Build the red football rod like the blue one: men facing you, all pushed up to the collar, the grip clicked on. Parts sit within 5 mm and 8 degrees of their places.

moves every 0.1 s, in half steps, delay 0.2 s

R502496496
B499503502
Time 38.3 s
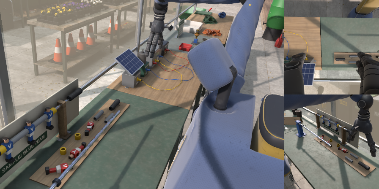C528 R529628624499600500461500408153t500408677i515590678m485590678e630535573

B498510506
B496521512
B494531518
B491541523
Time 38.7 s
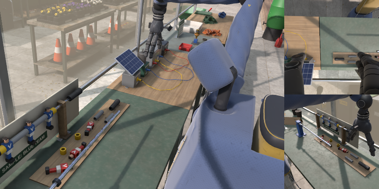C528 R527629621499600500462500408153t500408677i515590678m485590678e629535571

B489549527
B488556532
R503498499 B487560535
B486564537
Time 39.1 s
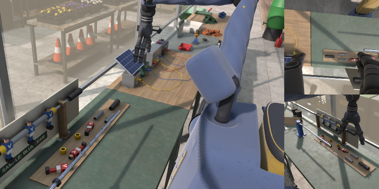C528 R509628597500600500469500405153t500408677i515590678m485590678e616535557

B485567538
B485567538
B485565538
B486561536
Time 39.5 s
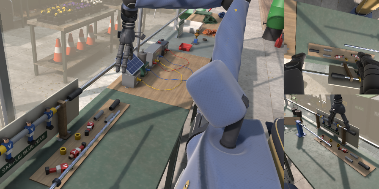C528 R487629560500600500479500402153t500408677i515590678m485590678e598535533

B487557532
B489550528
B491541524
B494532519
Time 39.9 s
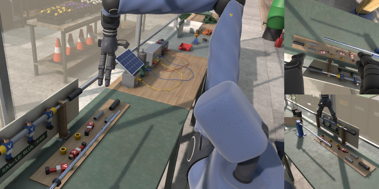C528 R472628527500600500488500401153t500408677i515590678m485590678e583535507

B496522513
B498512506
hold
hold
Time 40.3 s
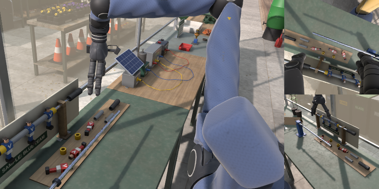C528 R463628505500600500494500400153t500408677i515590678m485590678e575535492

hold
hold
R501494492t500501500i500499500m500499500
R502500496t500509500i500491500m500491500
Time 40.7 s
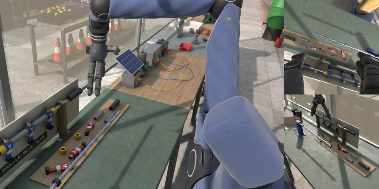C528 R463629506499600500494500400153t500408677i515590678m485590678e575535491

R502506501499498502500t500512500i500488500m500488500
R498512505t500511499i500489499m500489499
R497518507498496504500t500508499i500490499m500490499
R494524508498494504500t500507500i500489500m500489500
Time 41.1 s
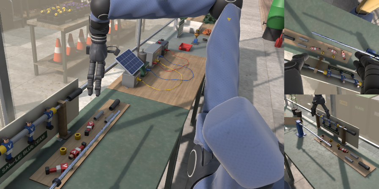C528 R463630505499600500495500400139t500418677i515580679m485580679e576536492

R493532510498492505500t500506500i500488500m500488500
R491538511497492507500t500506500i500488500m500488500
R489542515499492508500t500507500i500488500m500488500
R489546515499490508500t500508500i500488500m500488500
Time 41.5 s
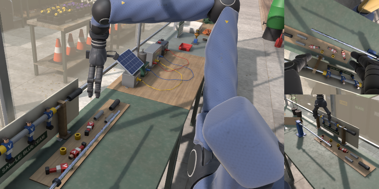C528 R461636508496600498500498400117t500427677i515566678m485566678e576540497

R489546515499490508500t500508500i500488500m500488500
R489544515499490508500t500509500i500488500m500488500
R489544515499490508500t500509500i500488500m500488500
R489546515498490510500t500510500i500488500m500488500
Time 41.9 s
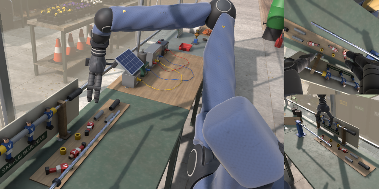C528 R458647512491599496507496400093t500437677i515552678m485552678e577548505

R489546515496492509500t500510500i500488500m500488500
R488544517499492508500t500510500i500489500m500489500
R488544517499490508500t500512500i500495500m500495500
R487544514499490508500t500512500i500496500m500496500
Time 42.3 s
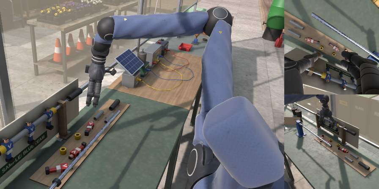C528 R455657516486599492514494401067t500448677i515537678m485537678e578557512

R489544515499492508500t500512500
R489546515500492509500t500503499i500495499m500495499
R489546515499490511500t500514496i500487497m500487497
R489546515498490510500t500504499i500498499m500498499
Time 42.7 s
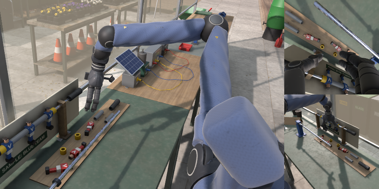C528 R452666519482598490520494402049t500461677i515533678m485533678e578565518

R488544517499490508500t500515497i500492498m500492498
R488544517500492509500t500497502i500507502m500507502
R489546515500492509500e502540521
R489544515500492509500e502538521
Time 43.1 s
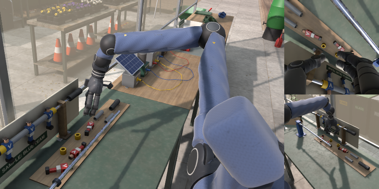C528 R449678524476596487529494404029t500473674i515524676m485524676e579574524

R488544517500490509500e499542522
R488544517499490511500e502544521
R488548517499492511500
R489546515500492509500
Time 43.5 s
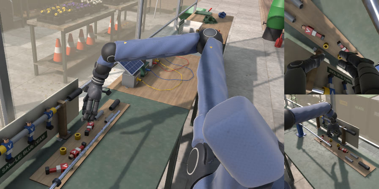C528 R445689527471594485536496407042t500467676i515531678m485531678e579582528

R489544515500492509500
R490540513500492509500
R492534514500494509500
R493528510501494507500
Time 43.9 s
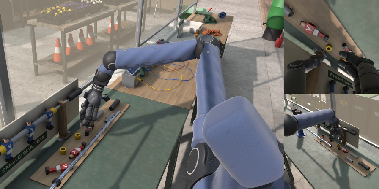C528 R443698531467593483541498409042t500467676i515531678m485531678e579590531

R493524506
R495516502501498503500
R496512498
R497508497
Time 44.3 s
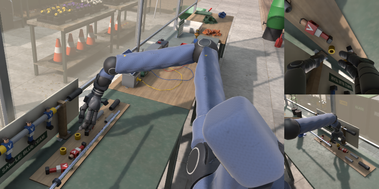C528 R441705533463591481545500411042t500467676i515531678m485531678e579595533

R499506497
R499502497
R499500497
hold
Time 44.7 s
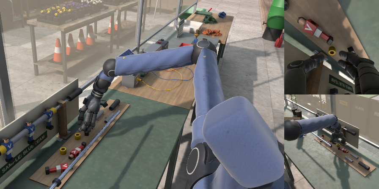C528 R440708533463591481545500411042t500467676i515531678m485531678e578597534

R501498498
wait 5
R502494495
R502492495
hold
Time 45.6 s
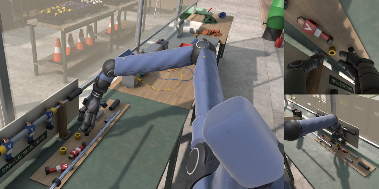C528 R439709533463591481545500411042t500467676i515531678m485531678e577598534

hold
hold
R497510497
R492526494t500504500i500496500m500496500
R484540491499498502500i500495500m500495500
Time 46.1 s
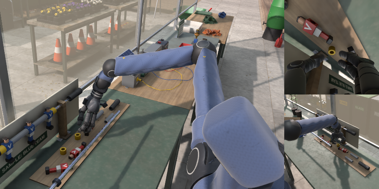C528 R439708533463591481545500411042t500467676i515531678m485531678e578598534

R481546489t500505500i500495500m500495500
R486538492t500505500i500495500m500495500
R493522492t500504500i500495500m500495500
R498506495t500504500i500495500m500495500
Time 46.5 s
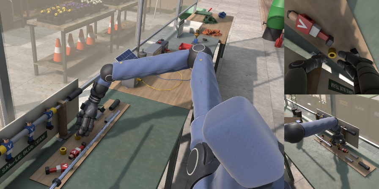C528 R436717532462591480546500411034t500471676i515527678m485527678e574604536

R500500496t500504500i500495500m500495500
Rt500504500i500495500m500495500
Rt500499500i500499500m500495500
Rt500503499i500497499m500498499
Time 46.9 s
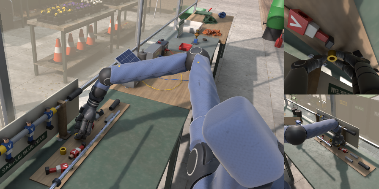C528 R435720531462590480546500411024t500476676i515522678m485522678e573607537

Rt500511496i500492497m500493497
Rt500518493i500487495m500489495
Rt500514495i500490497m500491497
Ri500490497m500491497
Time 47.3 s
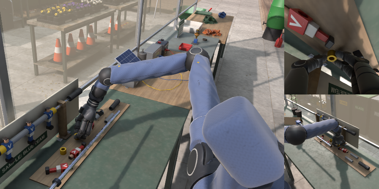C528 R435720531462590480546500411021t500476676i515520678m485519678e573607537

hold
R502494496
R503482497
R503468499500502500500
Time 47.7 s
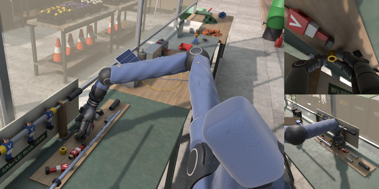C528 R435720531462590480546500411020t500478676i515520678m485519678e573607537

R509454504496506500500
R516448507488512501500
R525456512480518504500
R531474514474522504500
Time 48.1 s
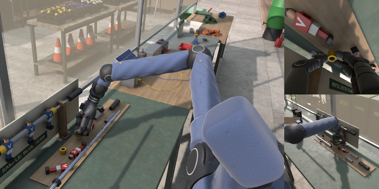C528 R436713532461590480543498410020t500478676i515520678m485519678e574604537

R535482520472524505500t500513495i500489496m500490496
R535484520472524505500
R534484518471524502500
R534484518470524499500
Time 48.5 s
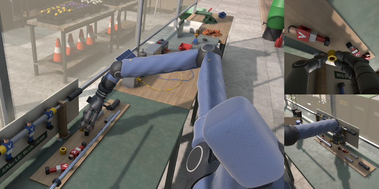C528 R442708535455584470528482406020t500478676i515520678m485519678e585601535

R534482518470522499500
R536482518469522501500
R536482517470520499500
R536482517468520498500t500514495i500488496
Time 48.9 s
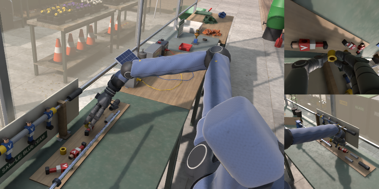C528 R449705539448576461512461409020t500478676i515520678m485519678e594602533

R534482518468520498500
R534482518469518497500t500515494i500487495m500489496
R534482518467518496500
R534482518467518496500
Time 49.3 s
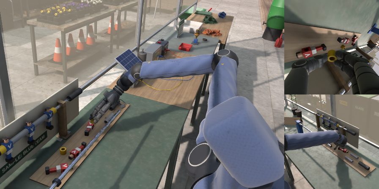C528 R456701543442566452498440420019t500478676i515520678m485519677e603605532

R536482517468516494500
R536480517466514493500
R536480518466514493500
R536482517466512493500t500517494i500486495m500487496
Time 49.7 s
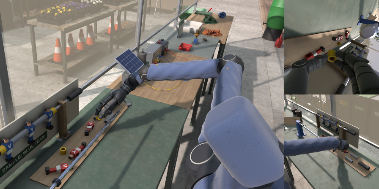C528 R463698547438556444486423438019t500478676i515520678m485519678e611610531

R539482516466512493500t500518493m500486495
R540482514464512492500i500485494
R543482513464510492500
R544484509464508492500
